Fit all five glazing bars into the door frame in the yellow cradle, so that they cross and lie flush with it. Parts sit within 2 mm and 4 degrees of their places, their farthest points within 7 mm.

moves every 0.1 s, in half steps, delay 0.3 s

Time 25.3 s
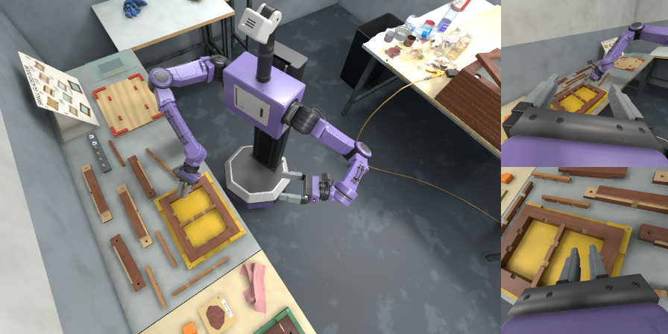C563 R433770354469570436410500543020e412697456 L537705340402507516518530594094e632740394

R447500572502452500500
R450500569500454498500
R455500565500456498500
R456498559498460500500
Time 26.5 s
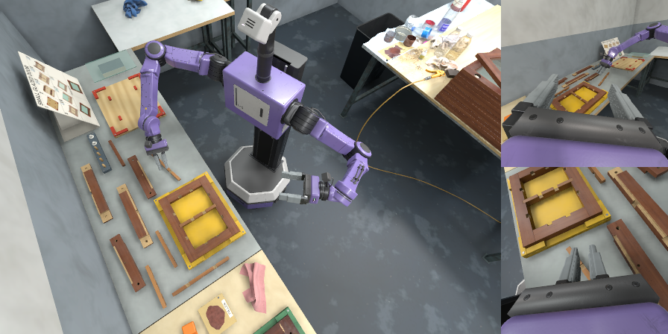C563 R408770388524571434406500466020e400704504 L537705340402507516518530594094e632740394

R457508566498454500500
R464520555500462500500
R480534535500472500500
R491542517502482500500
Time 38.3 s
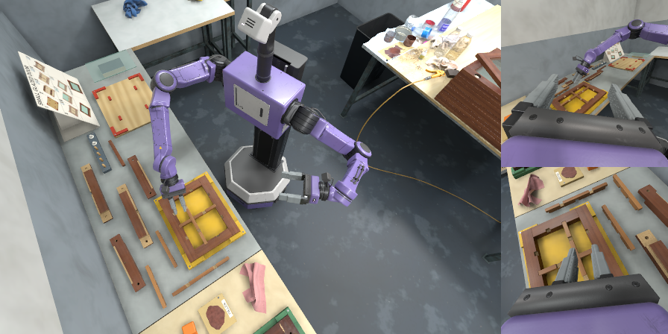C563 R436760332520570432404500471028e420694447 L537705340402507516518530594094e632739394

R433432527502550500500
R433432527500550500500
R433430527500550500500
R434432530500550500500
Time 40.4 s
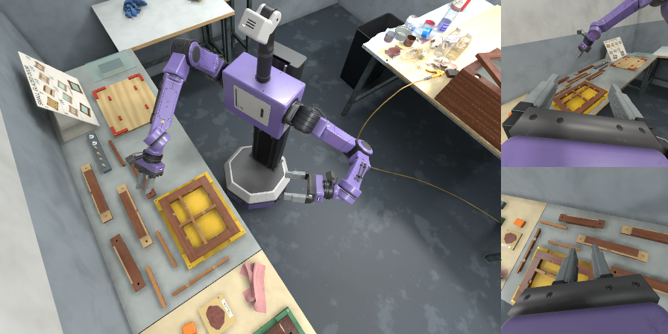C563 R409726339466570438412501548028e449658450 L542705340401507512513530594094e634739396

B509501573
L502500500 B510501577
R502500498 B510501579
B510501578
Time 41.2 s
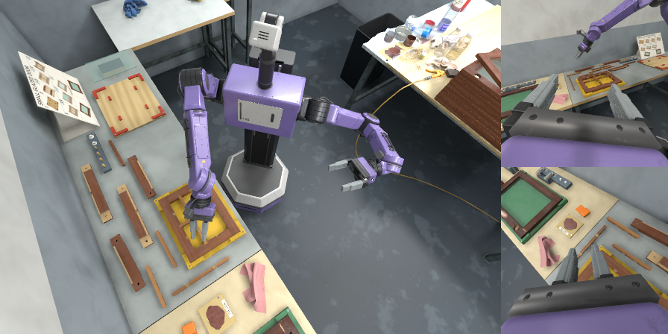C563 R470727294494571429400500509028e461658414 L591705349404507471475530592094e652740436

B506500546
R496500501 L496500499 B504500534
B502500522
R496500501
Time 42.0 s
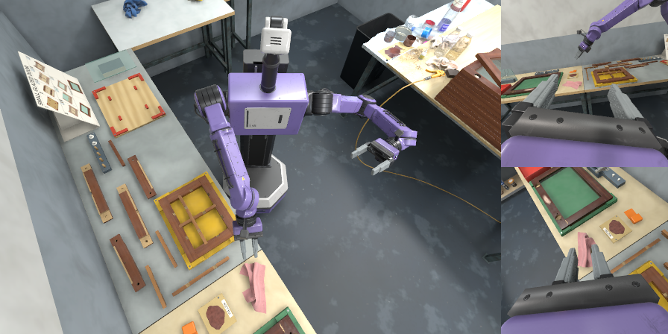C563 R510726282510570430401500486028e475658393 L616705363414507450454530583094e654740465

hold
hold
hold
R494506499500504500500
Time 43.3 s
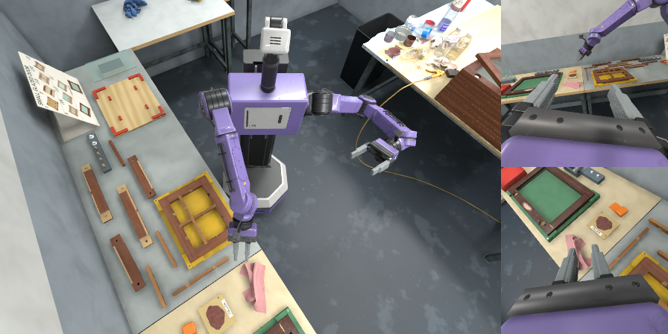C563 R502735280495571429400501507028e482661392 L615705362414507450454530583094e654739464

R439564492500550502500e503552458
R439564492500550500500e493556454
R440566494500550500500e488562453
R440566494500550500500e489568456
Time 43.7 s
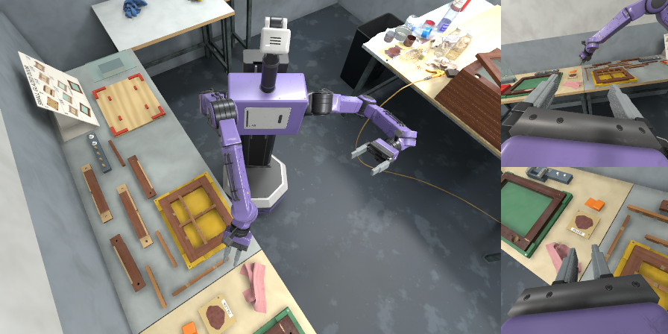C563 R492746278475571434406500535028e486668387 L615705362414507450454530583094e654739464

R440566496500550500500
R440564494500548500500
R446566495500542500500
R452568494500536502500
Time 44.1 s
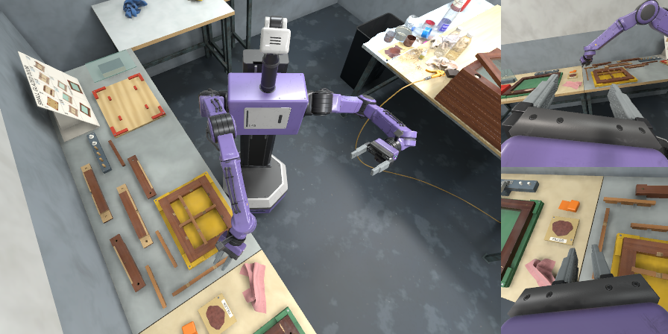C563 R481757277457571444421500561028e485678379 L615705362414507450454530583094e654739464

R463568494500526502500
R471562493500516502500
R481548495
R488534496500502500500
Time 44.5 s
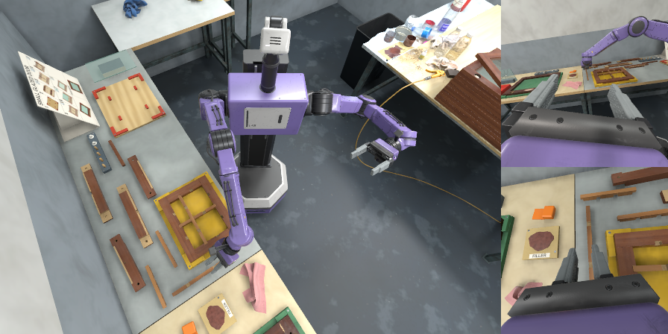C563 R472768276444571457439500579028e484692373 L615705362414507450454530583094e654739464

R494518497
hold
hold
hold
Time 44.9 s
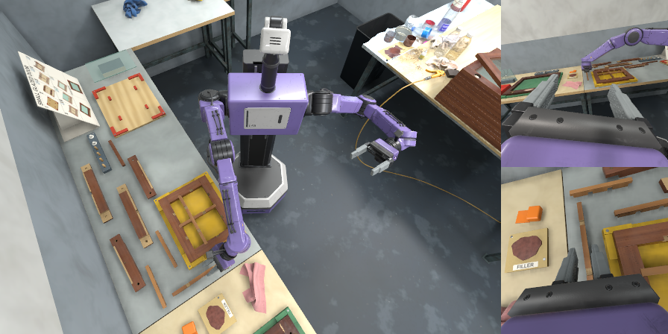C563 R468777275441571461445500584028e483702370 L615705362414507450454530583094e654739464

hold
R498506500
R496514497
R493528495
R489540492
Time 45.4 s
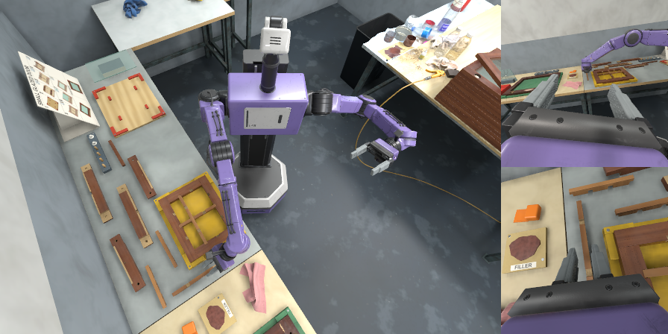C563 R468778274441571461445500583028e483703370 L615705362414507450454530583094e654739464

R487546492
R487542492
R491530494
R494518497
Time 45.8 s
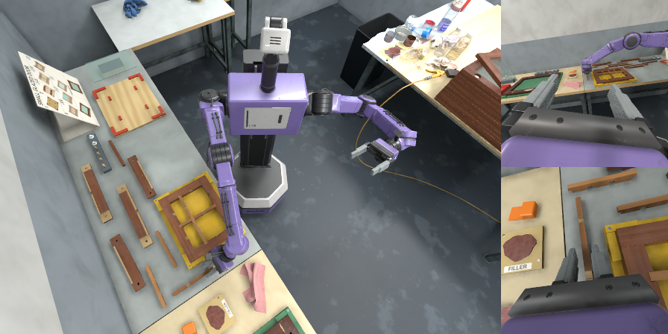C563 R467783274441571461445500583028e482707369 L615705362414507450454530583094e654739464

R498508500
hold
hold
R500500500500500500472
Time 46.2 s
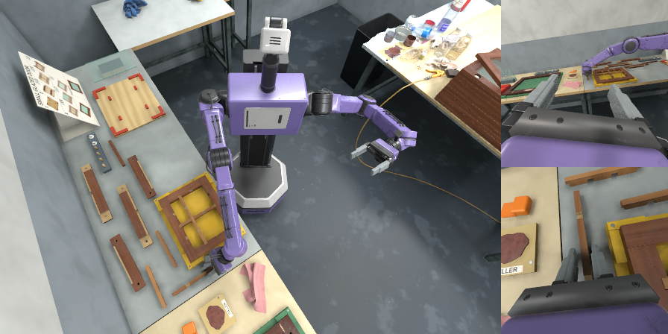C563 R465788273441571461445500583028e481713368 L615705362414507450454530583094e654739464

hold
hold
hold
hold
hold
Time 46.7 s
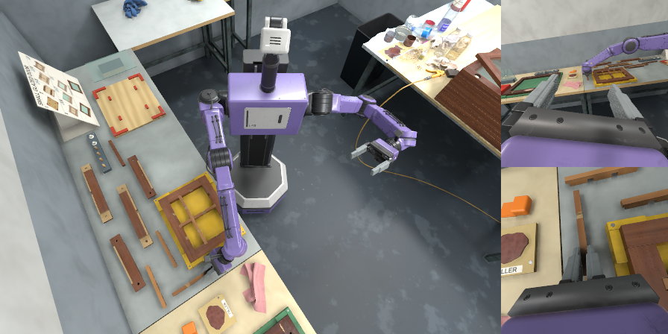C563 R465788273441571461445500583013e481714368 L615705362414507450454530583094e654739464

R500490500
R500476502
R500452502
R499434506500496500500
R498426514500490500500e501400516
R496432526500482500500
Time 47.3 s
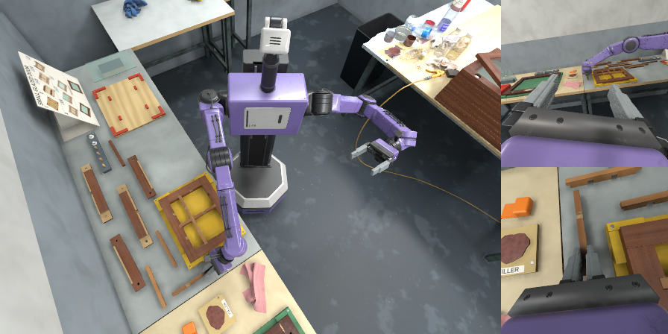C563 R465786273441571461445500583013e481712368 L615705362414507450454530583094e654739464

R491450541500472500500
R489470555500462500500
R489486565500456500500
R490494571502454500500
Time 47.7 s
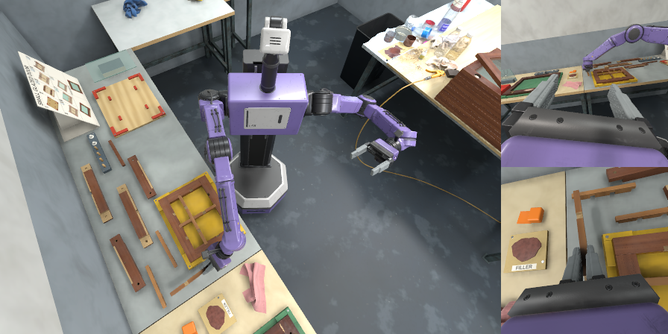C563 R465775275444570457439500579013e482697370 L615705362414507450454530583094e654739464

R490498573502452500500e506420548
R488498573502452500500e497430544
R489500575502454498500e471438540
R489502575504454499500e430442533
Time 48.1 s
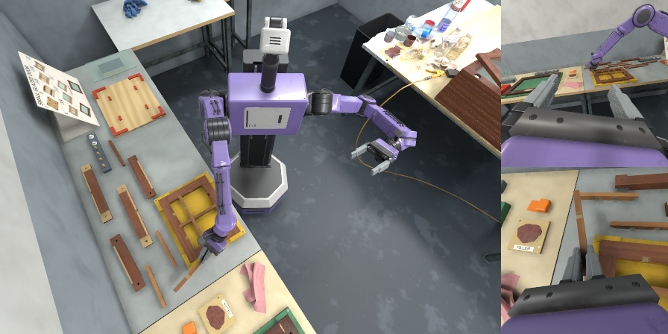C563 R463771285456570443421500561013e481678378 L615705362414507450454530583094e654739464

R489502575502454498500e387450532
R492500572502452498500
R494498572500450498500
R494496570498450498500
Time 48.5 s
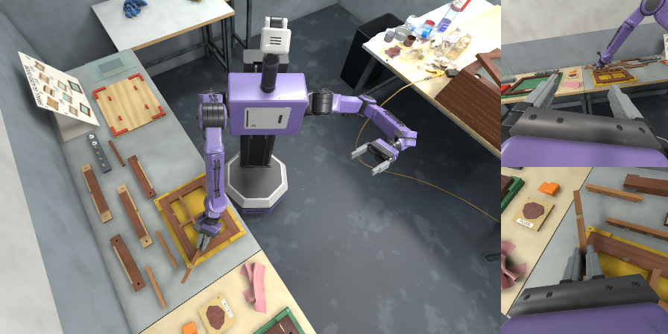C563 R461771298473571435407499538013e477667385 L615705362414507450454530583094e654739464

R494496572498450500500
R494496572498450500500
R494496574500450500500
R493496576500452500500
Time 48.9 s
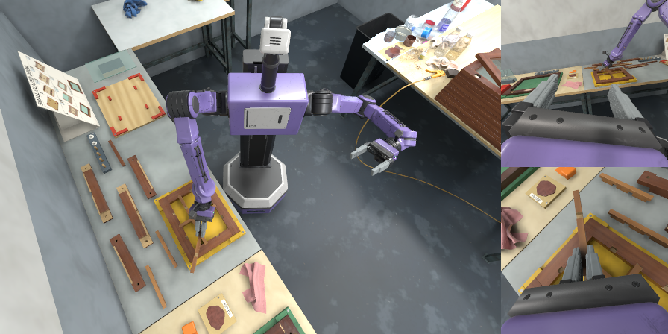C563 R459771310493571430401500510013e453661391 L615705362414507450454530583094e654739464

R493496576500452500500e395520584
R491498578500452500500e404526589
R489500575500452500500
R492502574500454500500
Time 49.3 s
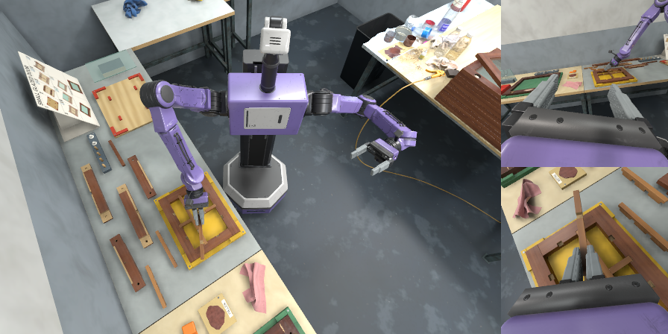C563 R458770323513571431402500482013e430662403 L615705362414507450454530583094e654739464

R494508558500462500500e442536569
R497514542500474500500e469522537
R495522530502482500500e488510512
R496530522502488500500e495510493
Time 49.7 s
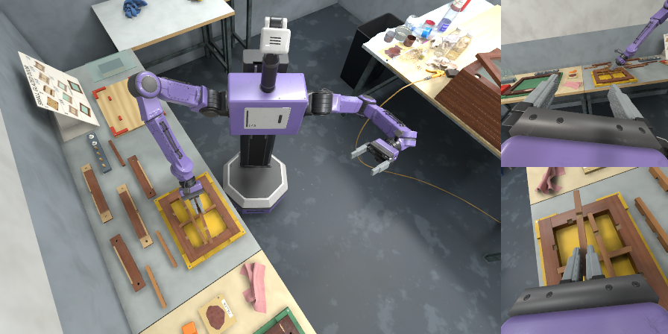C563 R456770336531570436410500456013e414668418 L615705362414507450454530583094e654739464

R498538514e495514481
R499538508500496500500e496516475
R500530502e497516479
R498520500
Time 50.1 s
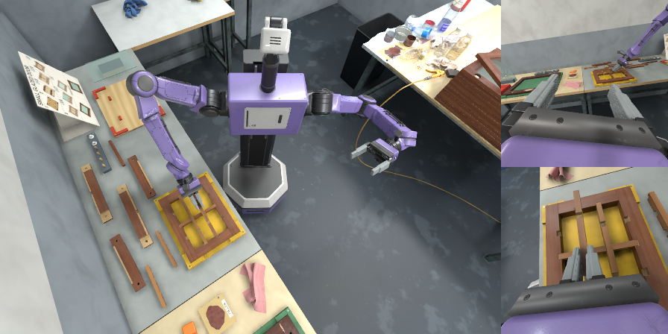C563 R456774341538571441416500446013e410671423 L615705362414507450454530583094e654739464

hold
hold
hold
R500508500500498500500
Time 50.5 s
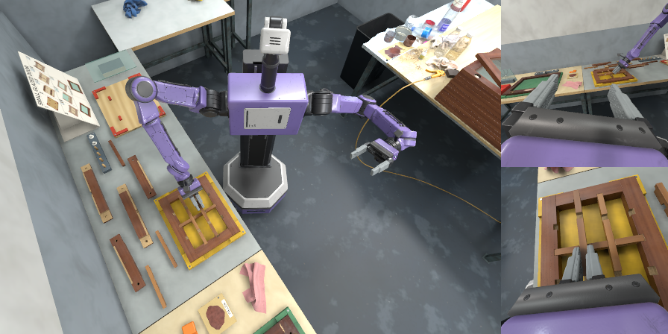C563 R456779341539571441416500445013e409674419 L615705362414507450454530583094e654739464

R500514500500496500500e483524503
R500524500502496502500e485526495
R500526500e492518487
R500528500504498503500e502510478
R500526502e504506478
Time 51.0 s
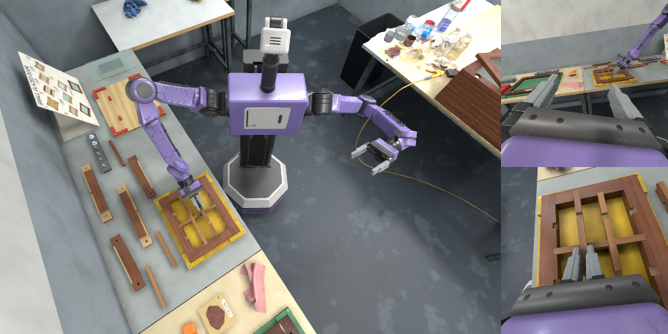C563 R456780341539571441417500444013e408675419 L615705362414507450454530583094e654739464

R502522502e508502479
R505520505504500501500e510498479
R511518508e512494480
R516516513e513492480
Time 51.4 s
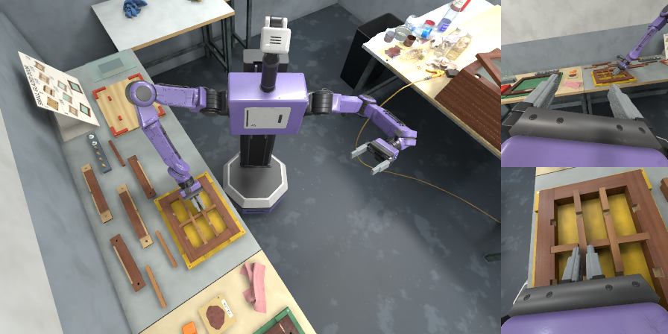C563 R456783341539571442418499443013e407678417 L616705363414507450454530583094e654739464

R522514516e513492480
R523514518e511494482
Re504500488
hold
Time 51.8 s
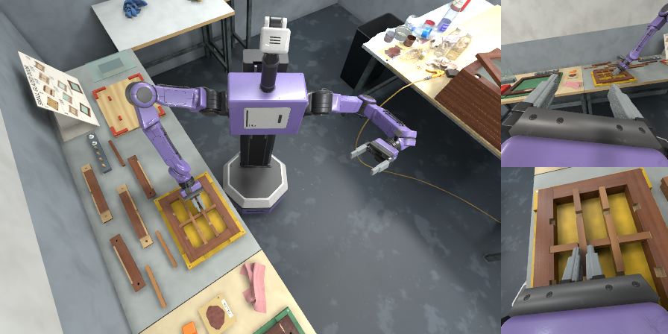C563 R456783341538571441417498444013e409676415 L615705363414507450454530583094e654739464

R518510513504494499500
hold
hold
hold
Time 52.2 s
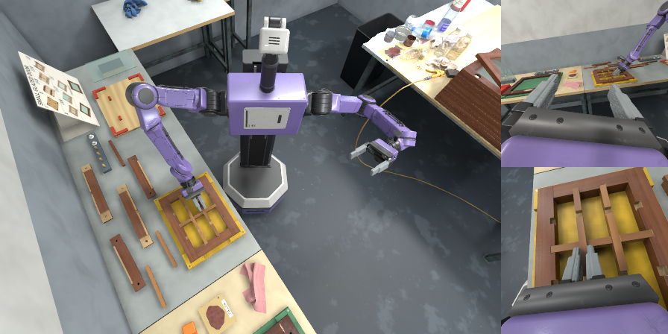C563 R457784342538571441417498445013e411674413 L615705362414507450454530583094e654739464

R509512508505500497500
R500516502505504497500
R492516497
R487514494504504499500
R482510489504504501500
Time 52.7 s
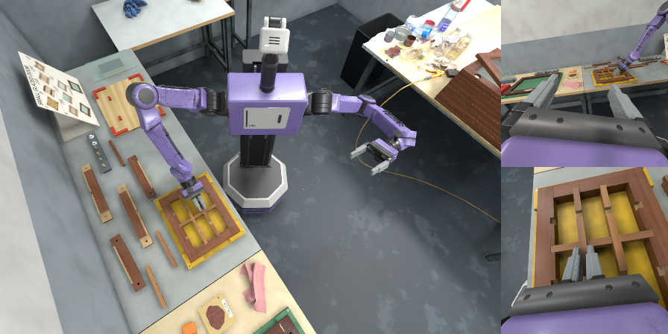C563 R457784342538571441417498445013e411674413 L615705362414507450454530583094e654739464

R478508486
R478506488
hold
L491500492
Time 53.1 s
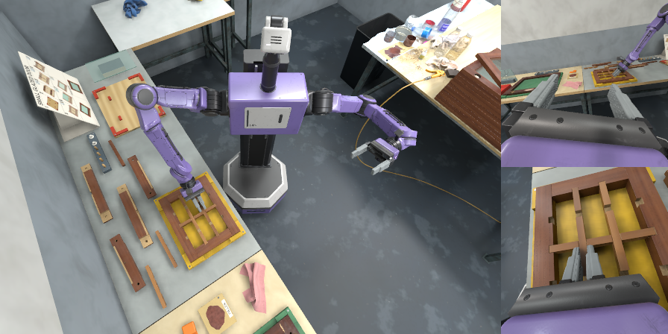C563 R456785342538572441416500446013e409677414 L616705363414507450454530583094e654739465

hold
hold
hold
R489498494498502502511 L492498497
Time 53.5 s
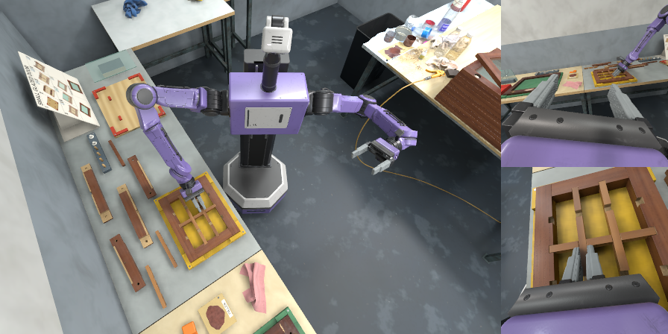C563 R456785342539572442416501445013e407679415 L616705363414507450454530583094e654739465

R498492502496500501500
R500490502496498501500 L494498499
R500488502
R500470502
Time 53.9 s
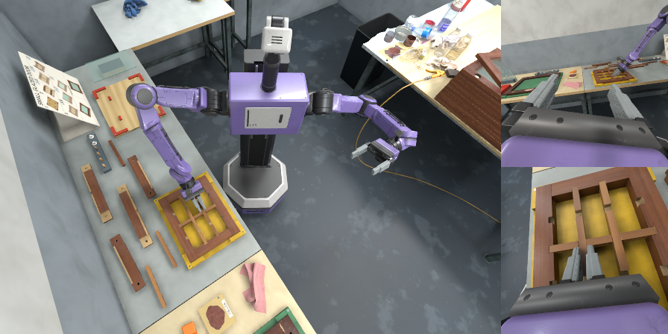C563 R456785342539572442416501445013e407679415 L616705363414507450454530583094e654739464

R502452498
R514458478
R525476460500500500476
R525494462
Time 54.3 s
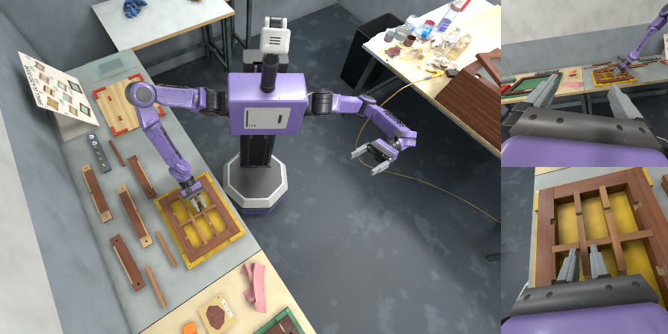C563 R456782342539571441417500445024e408677416 L615705362414507450454530583094e654739464

R516504476
R505512493
R500518500
R498522502
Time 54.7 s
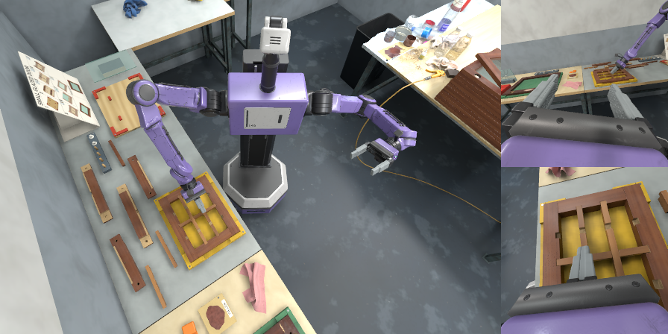C563 R460778336539571441417500445000e411673414 L615705362414507450454530583094e654739465

R498524500
R500520500
R500522500
R498522500
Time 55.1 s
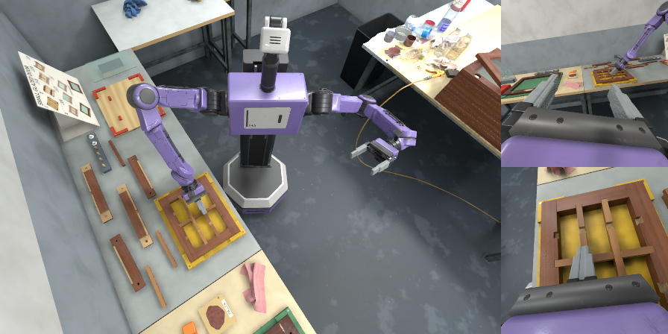C563 R460781336539571441417500445000e412675411 L615705363414507450454530583094e654739465

hold
hold
hold
R498512502
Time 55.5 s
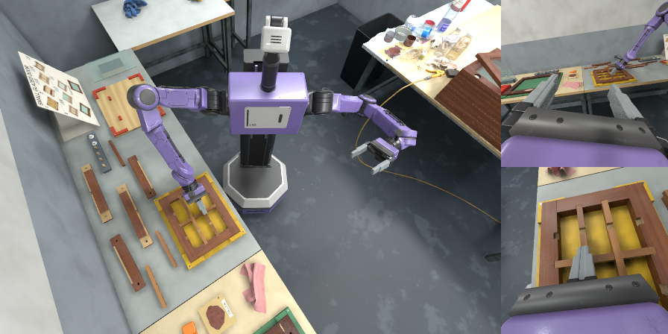C563 R461781336539569440417499445000e411676411 L616705363414507450454530583094e654739465

R496498501
R492476497
R484452487504500501528
R468438472
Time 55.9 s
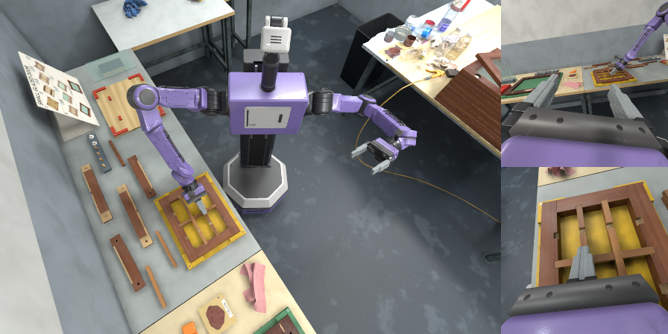C563 R460781336539570440417499445000e411676411 L616705363414507450454530583094e654739465

R446442457e460532558
R423462437500498500500e453560541
R406480419
R397492410500496500500
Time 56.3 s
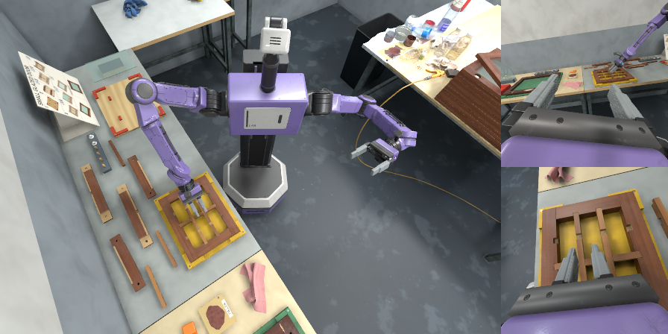C563 R457773333539571441417500445028e409675417 L615705363414507450454530583094e654739464

R394498409
R391498411500498500500
R391500413
R402508419498498500500
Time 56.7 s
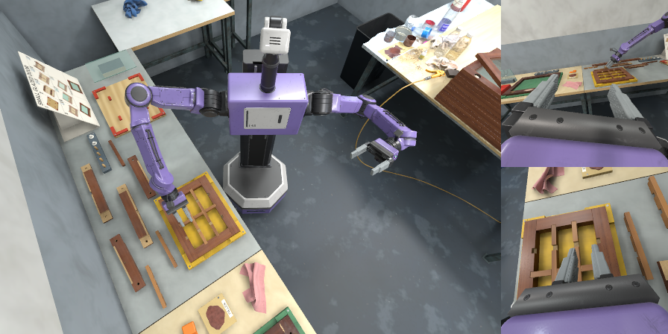C563 R442770320540571442418500443028e401686422 L615705362414507450454530583094e654739464

R421520428
R451532443
R474540459
R494538475
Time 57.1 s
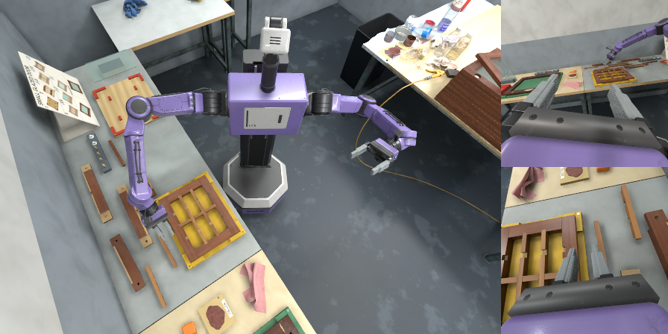C563 R424770305541571443419500442028e400697415 L615705362414507450454530583094e654739465

R502532486
L500500500
hold
R500502500
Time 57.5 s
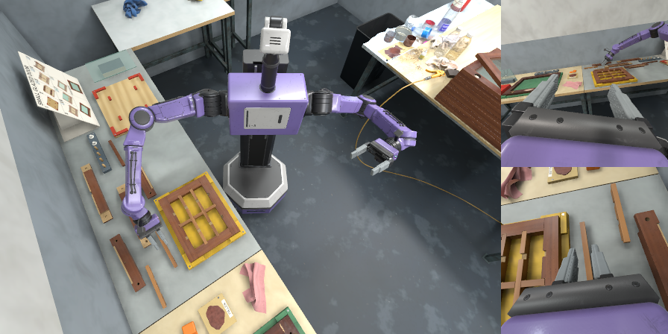C563 R420776299541571443419500442028e403702407 L615705362414507450454530583094e654739465

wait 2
R502506498
R503514496
R505528493
R508540489
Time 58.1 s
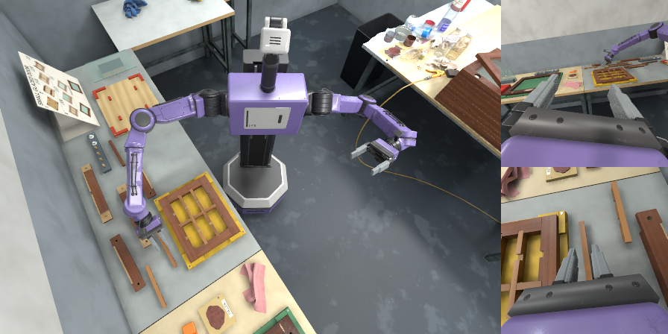C563 R420778298541571442419500442028e403703405 L615705362414507450454530583094e654739464

R508546489
R508544491
R505532495
R503518496
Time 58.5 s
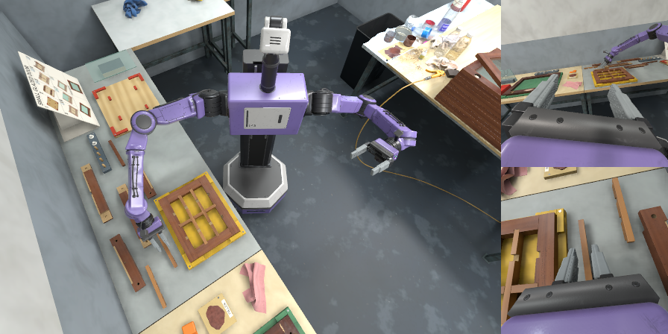C563 R421782297541571442419500442028e404704403 L615705362414507450454530583094e654739464

hold
hold
R500500500
R500500500500500500472
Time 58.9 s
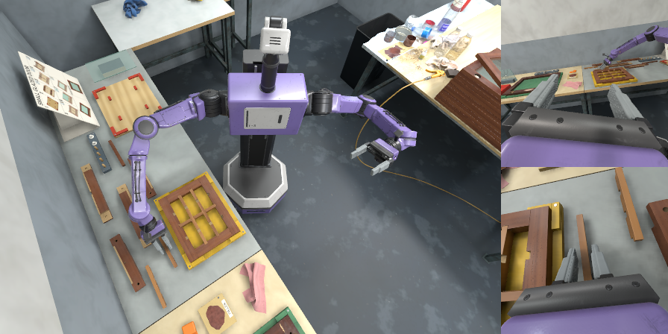C563 R422788296541571442419500442028e406707400 L615705362414507450454530583094e654739464

hold
hold
hold
hold
